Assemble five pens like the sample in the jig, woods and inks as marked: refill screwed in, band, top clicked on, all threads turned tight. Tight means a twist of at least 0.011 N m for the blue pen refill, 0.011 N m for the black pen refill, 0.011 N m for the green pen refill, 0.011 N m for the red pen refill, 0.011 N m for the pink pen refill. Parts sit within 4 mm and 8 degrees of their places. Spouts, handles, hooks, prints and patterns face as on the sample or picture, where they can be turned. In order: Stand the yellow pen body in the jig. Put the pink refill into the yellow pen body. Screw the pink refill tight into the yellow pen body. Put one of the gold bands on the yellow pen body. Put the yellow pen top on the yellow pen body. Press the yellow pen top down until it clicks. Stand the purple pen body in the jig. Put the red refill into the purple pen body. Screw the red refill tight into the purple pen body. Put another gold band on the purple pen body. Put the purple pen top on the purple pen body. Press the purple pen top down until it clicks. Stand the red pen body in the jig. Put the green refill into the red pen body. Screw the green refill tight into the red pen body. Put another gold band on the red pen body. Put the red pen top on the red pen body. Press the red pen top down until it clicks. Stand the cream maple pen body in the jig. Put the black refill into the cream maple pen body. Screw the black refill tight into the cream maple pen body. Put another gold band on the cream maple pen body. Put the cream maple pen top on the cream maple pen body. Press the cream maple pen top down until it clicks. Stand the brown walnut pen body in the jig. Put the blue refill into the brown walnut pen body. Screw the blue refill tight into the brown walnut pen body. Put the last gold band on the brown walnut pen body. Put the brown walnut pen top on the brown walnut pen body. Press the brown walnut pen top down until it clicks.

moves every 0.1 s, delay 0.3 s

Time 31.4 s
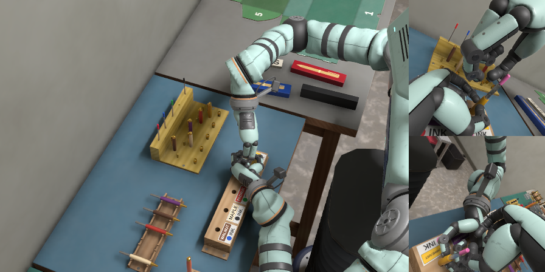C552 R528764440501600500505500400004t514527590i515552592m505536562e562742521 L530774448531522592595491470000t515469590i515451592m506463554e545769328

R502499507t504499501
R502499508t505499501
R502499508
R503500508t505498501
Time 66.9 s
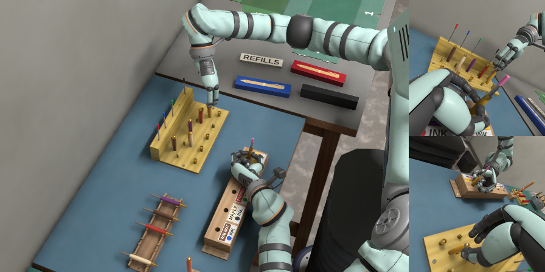C552 R505768488500600500520500402018t513524604i517554606m503555606e566744526 L530774448531522592595491470000t515470590i516452592m506463554e545769328

R502509499
R501505499
hold
hold
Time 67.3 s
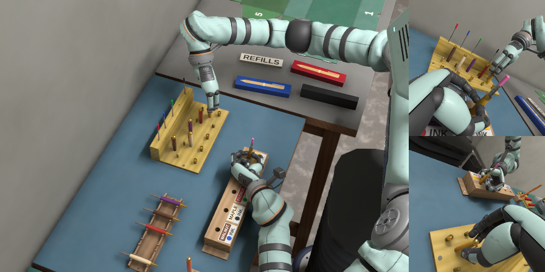C552 R505774488500600500524500403018t513524604i517554606m503555606e566746524 L530774448531522592595491470000t515470590i516452592m506463554e545769328

hold
R502498500t500505500i500494500m500494500
hold
Rt500505500i500493500m500494500
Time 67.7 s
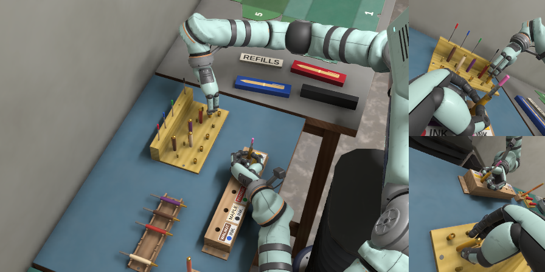C552 R505775488500600500524500403018t513524604i517554606m503555606e566747524 L530774448531522592595491470000t515470591i516452592m506463554e545769328

Rt500505500i500493499m500494499
Rt500504500i500493499m500494499
Rt500501500
Rt500504498i500498499m500499499
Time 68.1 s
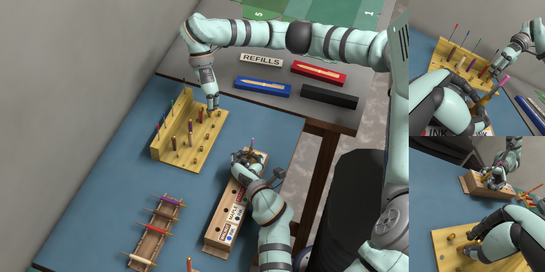C552 R505775488500600500524500403007t513529605i517548606m503549606e566747524 L530774448531522592595491470000t515470591i516452592m506463554e545769328

Rt500508497i500498499m500499499
Ri500499499
Ri500497499m500496499
Ri500496499
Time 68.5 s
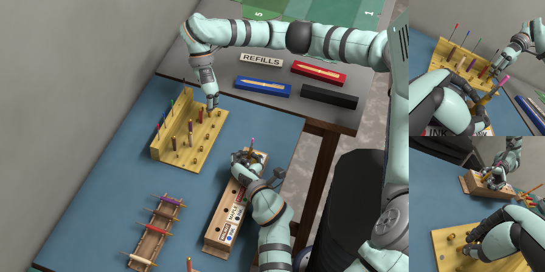C552 R505775488500600500524500403003t513530605i518544605m503546606e566747524 L530774448531522592595491470000t515470591i516452592m506463554e545769328

Rm501495498
hold
R501494499
R501487499
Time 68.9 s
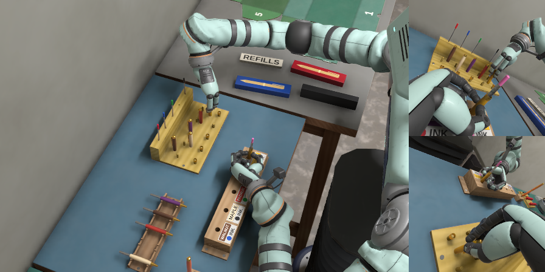C552 R505775488500600500524500403000t513532604i518543605m503547606e566747524 L530774448531522592595491470000t515470591i516452592m506463554e545769328

R502476500
R502465500
R503460494500507500500
R506461484500518500500
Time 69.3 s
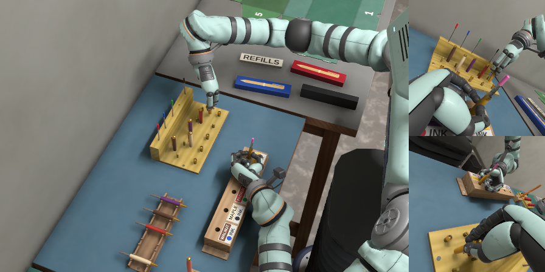C552 R505771488500600500524500403000t514532604i518542605m504547606e565746524 L530774448531522592595491470000t515470591i516452592m506463554e545769328

R509468476500527500500e508499509
R511478471500533501500e510506509
R511484470500537501500e510504509
R511485469499537500500e507498507
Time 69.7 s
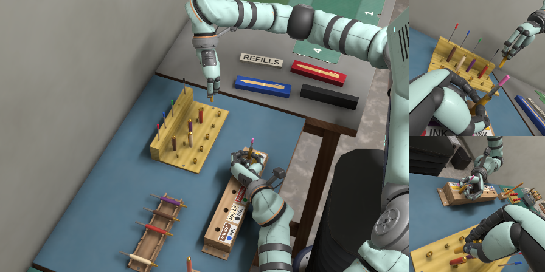C552 R507755483500600501506501400000t514532604i518542605m504547606e566738528 L530774448531522592595491470000t515470591i516452592m506463554e545769328

R511485468499537500500e502492504
R511486468499537501500i499499499m500495497
R512486469499537501500
R512485469499537500500
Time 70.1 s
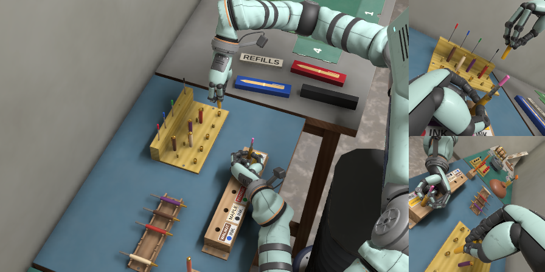C552 R511748470500600501452501412000t514532604i518542605m504547606e570738532 L530774448531522592595491470000t515470591i515452592m506463554e545769328

R514487470499537500500e482466485
R517491473499537500500
R522495477499536500500
R526499483499535500500
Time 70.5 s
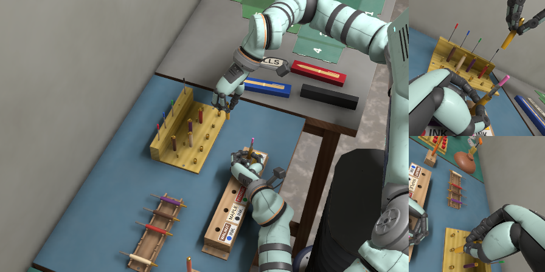C552 R516743457500600501412501452001t514532604i517543605m504546605e566727531 L530774448531522592595491470000t515470591i516452592m506463554e545769328

R524502489499529500500
R518505493499521500500
R512504496500513500500 L501499500
hold
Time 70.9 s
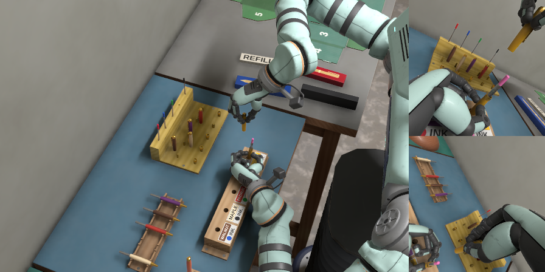C552 R526742448500600501400500503001t514532604i517543605m504546605e560707522 L530774448531522592595491470000t515470591i515452592m506463554e545769328

hold
R501499500
hold
hold
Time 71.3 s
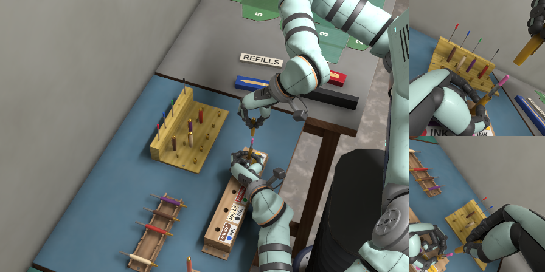C552 R529744446500600501402499519001t514532604i517543605m504546605e558697516 L530774448531522592595491470000t515470591i516452592m506463554e545768328

R503500500500493502500
R505502500501486504500t498505499e501523513
R505504501501483504500e502529514
R505504501501483504500e504527514
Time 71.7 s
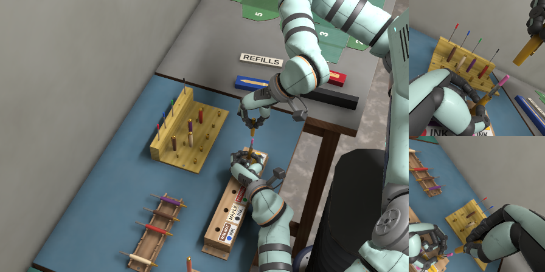C552 R529744446499600501401499517001t514532604i517543605m504546605e558698516 L530774448531522592595491470000t515470591i516452592m506463554e545768328

R505503500501484505500e505525513
R505503500501485505500e505525510
R504502500501491502500e503517507
hold
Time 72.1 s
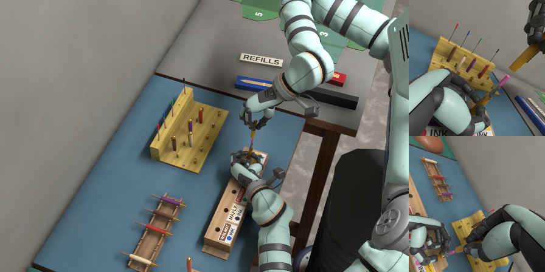C552 R531746446493600502401493492001t513531605i517543605m504546605e559708522 L530774448531522592595491470000t515470591i516452592m506463554e545768328

Rt499506498i500499500
Li501504498
hold
R501498500
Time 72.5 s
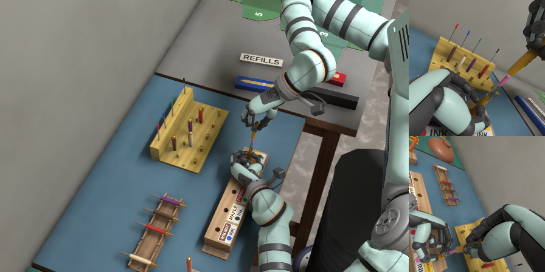C552 R531747447489599502402490481001t513531605i517543605m504546605e561714525 L530774448531522592595491470000t515470591i516452592m506463554e545769328

R501499500
R501501500499500499500
R501502500
R501502500499500499500
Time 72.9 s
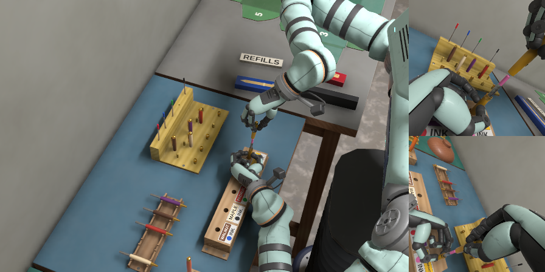C552 R531747446490599502402490481001t513531604i517543605m504547606e561714525 L530774448531522592595491470000t515470591i516452592m506463554e545769328

R501502500 Lt501497498
hold
hold
hold
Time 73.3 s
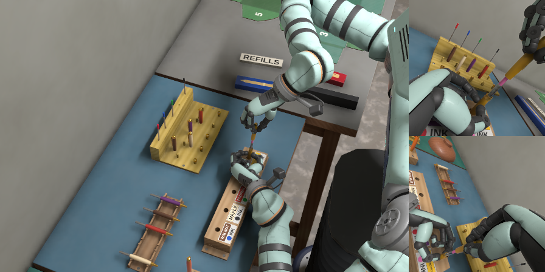C552 R531749446491600500402492481001t513531604i517543605m504547606e561715525 L530774448531522592595491470000t515470591i516452592m506463554e545769328

R500503500499500500500
R499507500498500498500
R498509499499500497500 L500498500
R497508499500500497500
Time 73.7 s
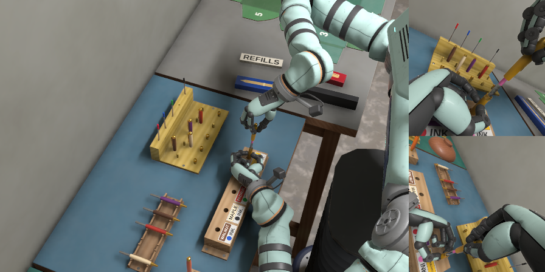C552 R531749446491600500402492481001t513531604i517543605m504547606e561716525 L530774448531522592595491470000t515470590i516452592m506463554e545769328

R498507499500500497500
R500505499
R501503500
R501501500
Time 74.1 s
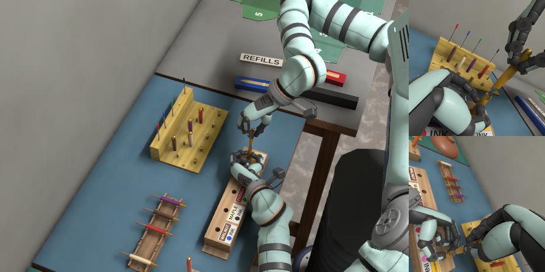C552 R530753446496600499402496481001t513531604i517543605m504547605e561720525 L530774448531522592595491470000t515470590i516452592m506463554e544768328

hold
hold
Rt499503499i500499500m500497499
R501499500t500501500i500499500m500499500
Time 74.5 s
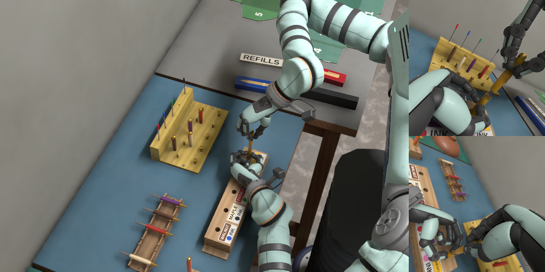C552 R530755446497600499402496481001t513531604i517543605m504546605e561721525 L530774448531522592595491470000t515470590i516452592m506463554e545768328

Rt500499500i500501500m500501500
Rt500498500i500502500m500502500
Rt500498500i500503500m500503500
Rt500497500i500504500m500503500
Rt500494500i500510500m500506500
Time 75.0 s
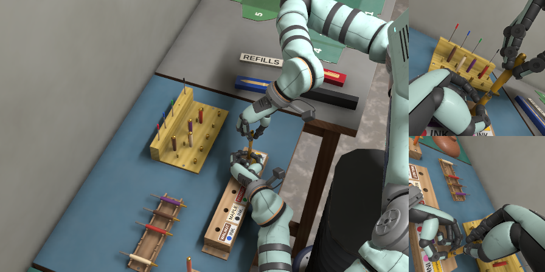C552 R530755446497600499402496481002t513530605i517543605m503547606e561721525 L530774448531522592595491470000t515470590i516452592m506463554e545768328

Rt500496500
Ri500506500
hold
R501494500
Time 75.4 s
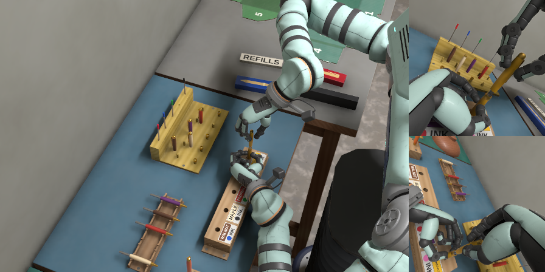C552 R530755446497600499402496481010t513527605i517548605m503551606e561721525 L530774448531522592595491470000t515470590i516452592m506463554e545768328

R501486500
R500481499501498498500
R498480498502494495500
R493485497504488491500e496499495 L501499499
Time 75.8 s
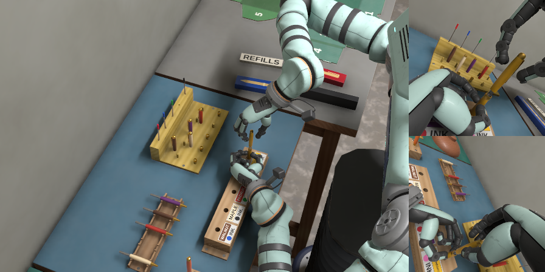C552 R530754446497600499402497481017t513525605i517554605m503555606e561720525 L530774448531522592595491470000t515470590i516452592m506463554e545768328

R489493496505481486500
R490498496504482487500
R496499498502491494500
hold
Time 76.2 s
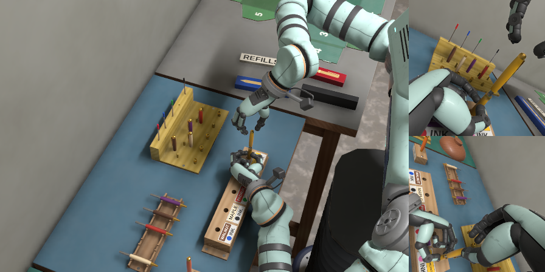C552 R528747446505600502404505472017t513525605i517554605m503555606e560716524 L530774448531522593595491470000t515470590i516452592m506463554e545768328

hold
hold
hold
hold
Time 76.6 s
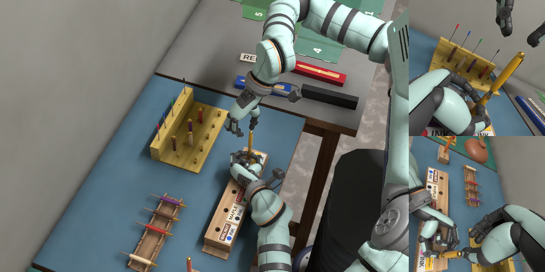C552 R525747445516598508412518457017t513525605i517554605m503555606e558717521 L529774448531522592595491470000t515470590i516452592m506463554e545768328

R501500500
hold
R501499500
hold
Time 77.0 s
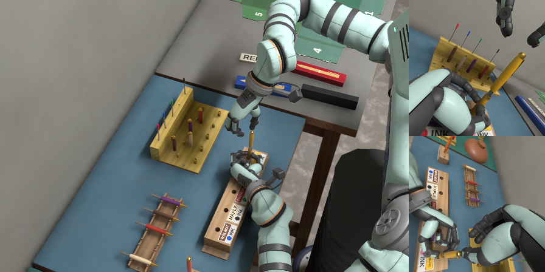C552 R526747445516598508411517457017t513525605i517554605m503555606e558717521 L530774448531522592595491470000t515470590i516452592m506463554e545768328

hold
R501500500
R501502500
R501503499
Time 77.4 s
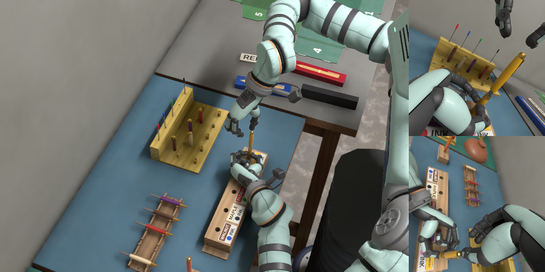C552 R525747445515598508411517457017t513525605i517554605m503555606e558718521 L530774448531522592595491470000t515470590i516452592m506463554e545768328

R501503499
R501503500
R502504500
R502506500
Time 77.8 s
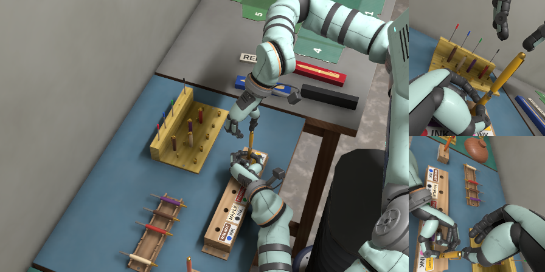C552 R525748445515598508411517457017t513525605i517554605m503555606e558718521 L530774448531522592595491470000t515470590i516452592m506463554e545768328

R501507500
R501507501
R501508501
hold
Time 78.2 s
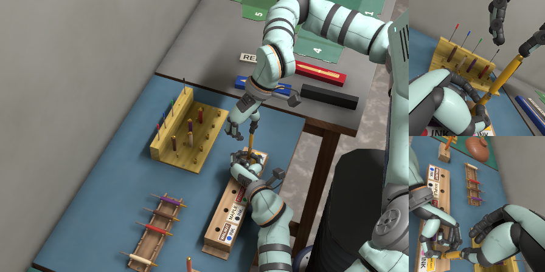C552 R525750444515598508411517457018t513524605i517554605m503555606e558720521 L530774448531522593595491470000t515470590i516452592m506463554e545768328

hold
Rt500502499
Rt500503499
Lt500498500i500504498
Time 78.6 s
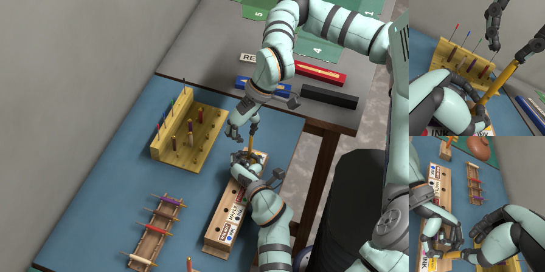C552 R526752444516598508412518457019t512523605i517554605m503555606e558721521 L530774448531522592595491470000t515470590i516452592m506463554e545768328

R501501501 Lt500499500i500501499
R501499501t501504500 Lt500501500i500499500
R501498501 Lt500502500
Lt500503500i500498500
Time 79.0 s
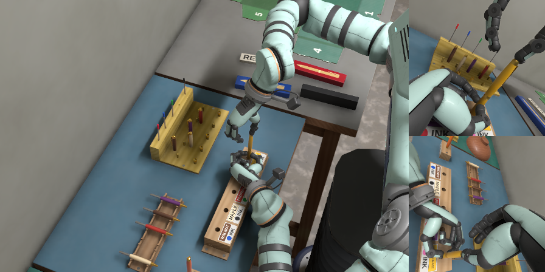C552 R526752444516598508412518457019t512523604i517554605m503555606e558721521 L530774448531522592595491470000t515470590i516452592m506463554e545768328

Lt500503500i500497500
Rt501500501 Lt500504500i500495500
R501499500 Lt500502500
R500498500t501499501 Lt500502500i499497500m500501504
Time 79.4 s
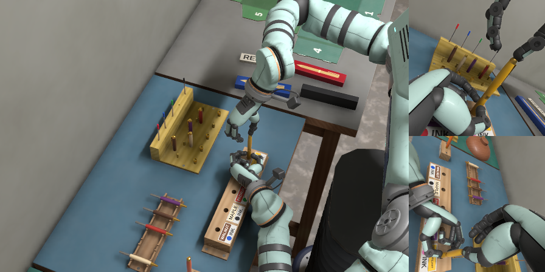C552 R525752445516598508412518457015t512527604i517554605m503555606e558721522 L530774448531522592595491470003t515472590i516450592m506463554e545768328

R500496501 L500497498m500501506
R501494501t500499500 L499496495m500501506
R500490501t500499500 L498494490m500500505
R498486501 L497492487
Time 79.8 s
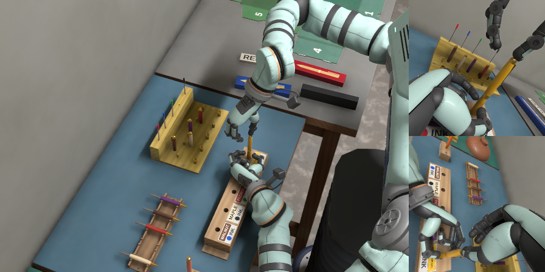C552 R525751445516598508411518457016t513526605i517554605m503555606e558721521 L530774448531522592595491470008t515475590i515446592m506463556e545768328

R494487502 L497493488
R492490504 L498493490
R494494503 L499495494
hold
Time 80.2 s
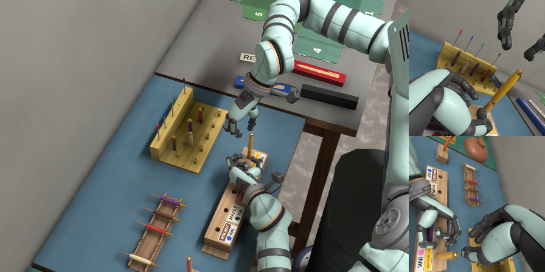C552 R524747445515598508411517457017t513525605i517554605m503555606e558718522 L528772443531522593595491471008t515475590i515445592m506464562e545765324

hold
hold
hold
hold
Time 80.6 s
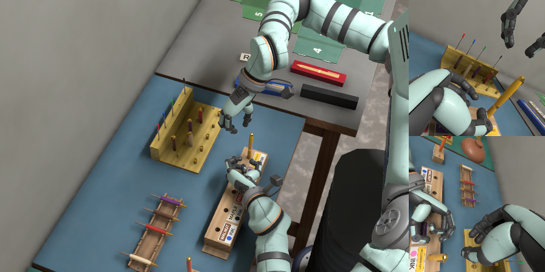C552 R522745446516598508411517457017t513525605i517554605m503555606e558717521 L527771441531522593595491470008t515475590i515445592m506464562e545762321

Rt499496500i500505501m500497498
Rt499485502i499517503m501487487
Rt500473501i497528501m501482473
Rt500470498i496528497m501488466
Rt500478497i496518496m501495471
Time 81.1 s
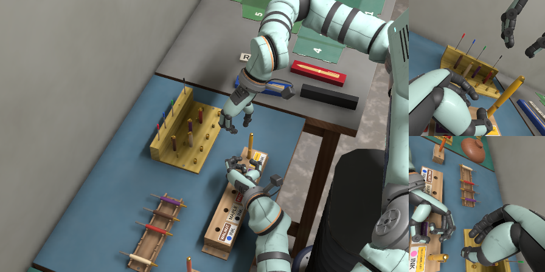C552 R522745446515598508411517457018t513524605i517555605m503554605e558717521 L527771441531522593595491470008t515475590i515445592m506464562e545762321

Rt500488497m501500484
Ri499505498m501499493
hold
R501498501t500503501i500497501 L500498500499500501500i500501499
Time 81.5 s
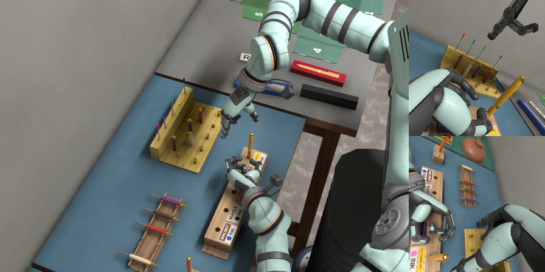C552 R522745446515598508411517457053t513495605i514584606m505537570e558717521 L527771441531522593595491470008t515475590i515445592m506464562e545762321

R500498502t500508500i500493499m500500499e500506500 L496496498496500503500t500497499i500503498m500500499
R497498503500499501500t500511496i500488491 L491493495492499506500t500499501i500501500m500500501
R495499505499498501500t500512491i500489489 L486490493488499509500t500498500i500502500m499500500
R495499506499498501500t500511487i500490487 L483489492485499511500t500498499i500503499m500500498
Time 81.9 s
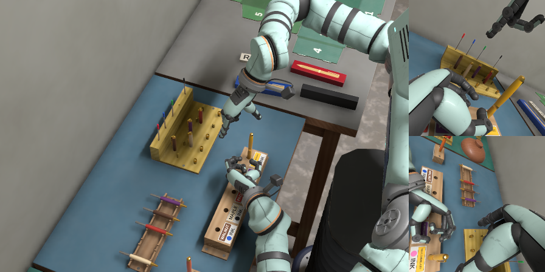C552 R522745446515598508411517457058t513490603i513586605m506536563e558717521 L527771441531523592595491471008t515475590i515445592m506464562e545762321

R493499507499498501500t501510490i501490493 L479486491482499513500t500501500i500500501m500500501
R492498508499498502500t501511494i501490497 L475483490478499516500i500499501m500500501e477443505
R491498509499498502500t501510497i501490499 L473482488476498516500
R490499510499498502500t501510499i501490500 L473484488475496514500
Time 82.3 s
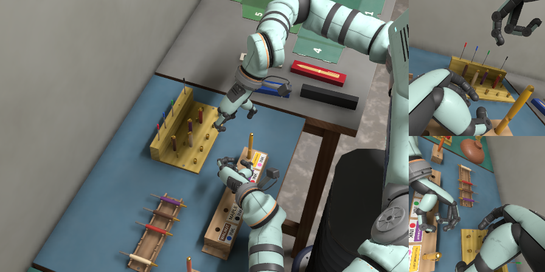C552 R519745448514599507412516455036t513505597i513571595m505536562e559719522 L521768438526542587596498473005t515473590i515448591m505464561e538749320

R488498510499497503500t501510500i501495500 L475488489475491509500
R487498511499497503500i501496500 L477491489476484504500
R487498512499497502500i500498500 L480495490478479498500
R487498512498497502500t499495499i500496499m500500499 L483499492481475494500e484476536
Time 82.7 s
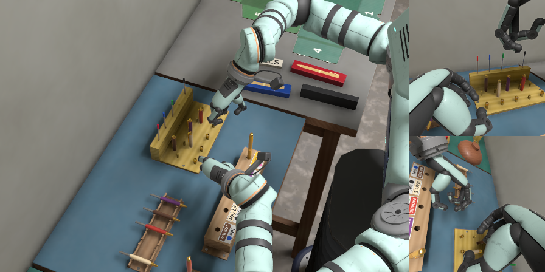C552 R515745452512599506413513452017t514517591i514558591m505536562e560722524 L508763432510573567596510475007t515475590i515447592m505464562e530726323

R487499511498496503500t500496499i500499500m499500500 L485502493483473492500
R487499511499496503500t500501500 L487504494485471491500
R487498511499497502500t500502499i500499499m500500499 L489505494487470489500
R488498511499497502500t500501500i500501500m501500500 L490505494488469489500
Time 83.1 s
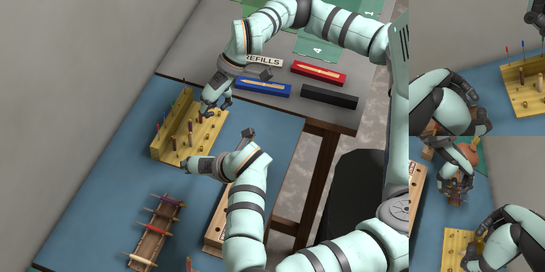C552 R508745456508600504416509447009t515523591i515554591m505536562e561726525 L498762426496591540600504501007t515475590i515447592m505464562e523714335

R489498510499497503500i500499500 L489506494488469489500
R490498509499498503500t500502500i500498500m500500499 L489508495488469488500
R491499508499498502500t500502500i500500501m500500501 L490509494488469487500e502484546
R492499506499498502500i500499500e499508496 L489511493488469488500e504484550
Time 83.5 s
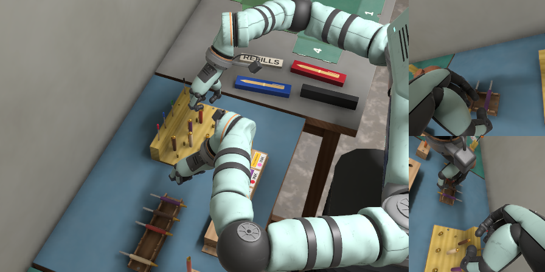C552 R502745461505600503418506442009t514523590i515553591m505536562e562729526 L492764422498598519589493545007t515475590i515447592m505464562e519706351

R494498505499498501500t500501500i500501500 L488514494489471490500e506496550
R495498504499498501500i500501500 L489518495491475491500e504512545
R495498503 L492520497495484495500
R496498502500499501500 L496519499498494498500
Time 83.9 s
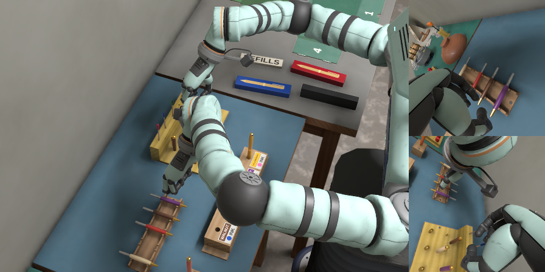C552 R497745465501600501420502439008t514524590i515553592m506536562e562731525 L487769419512599502557491582007t515475590i515447592m505464562e520699371

R499498501 L499512499
hold
hold
hold
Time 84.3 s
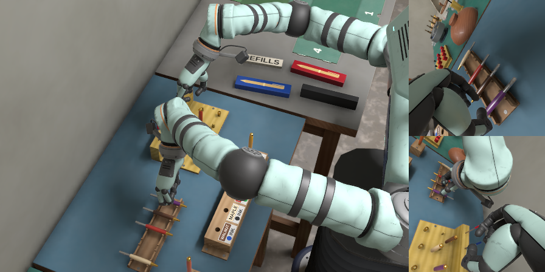C552 R494745467501600500422501438007t514525590i515554592m506536563e562732525 L483778418522598497533495594007t515475590i515447592m505464562e521704384

hold
hold
R501498498
L501498498
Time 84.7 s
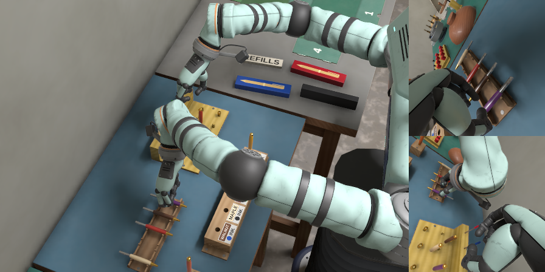C552 R494745467500600500422500437007t514525590i515554592m506536563e562732525 L483779418522598497534495594007t515475590i515447592m505464562e521705384

R501498498
hold
hold
hold
L498505501500501500500
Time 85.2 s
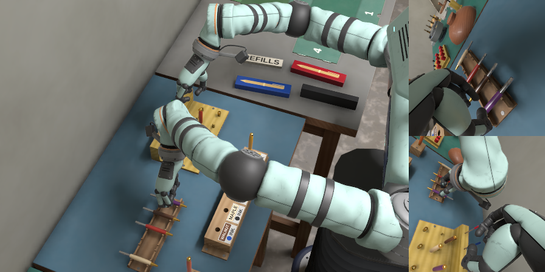C552 R494745467500600500422500437007t514525590i515554592m506536563e562732525 L483779418522598498534495594007t515475590i515447592m505464562e521705384

L495510502500502501500
L493511501
L494511501
L498506501
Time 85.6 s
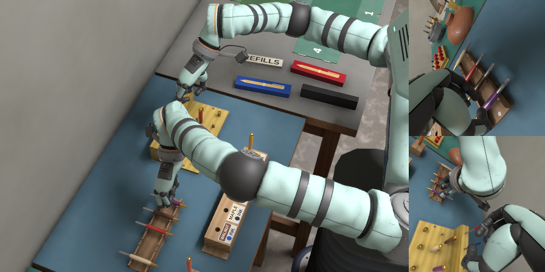C552 R494745467500600500422500437007t514525590i515554592m506536563e562732525 L482781418522598497535495594007t515475590i515447592m505464562e521707385

hold
hold
hold
Lt500497500i500503500
